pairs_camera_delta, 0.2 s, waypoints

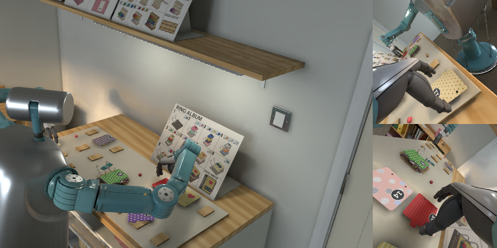R -85 236 1661, -8 88 46, -68 -39 62, 82, tips 15 -2 125, 21 95 126, 4 95 125. L -675 76 1882, -7 90 44, -69 -36 63, 89, tips 15 5 124, 21 -99 126, 4 -98 125. Base. Camera 1005, 8 -89 -44

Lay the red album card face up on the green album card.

R: position x=+1 y=+7 z=+3 rotation rx=-0.4 ry=+0.1 rz=-0.3 grip=-1 thumb thumb_x=+0 thumb_y=+0 thumb_z=+0 index index_x=+0 index_y=+0 index_z=+0 middle middle_x=+0 middle_y=+0 middle_z=+0 | L: grip=+1 thumb thumb_x=+0 thumb_y=+0 thumb_z=+0 index index_x=+0 index_y=+0 index_z=+0 middle middle_x=+0 middle_y=+0 middle_z=+0 | base forward=+0 left=+0 turn_left=+0.0
